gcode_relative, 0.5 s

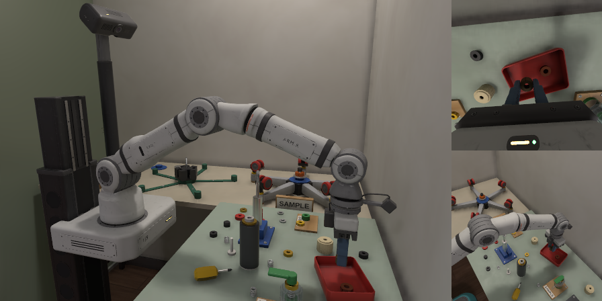R 757 -113 56, -1 0 -100, 0 -100 0, 26. Camera 704 -822 465, -30 93 -22, 95 31 -1

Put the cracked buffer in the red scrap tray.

G91 G1 X-0.6 Y0.3 Z-37.3 A0.0 B0.0 C0.0 S0.0
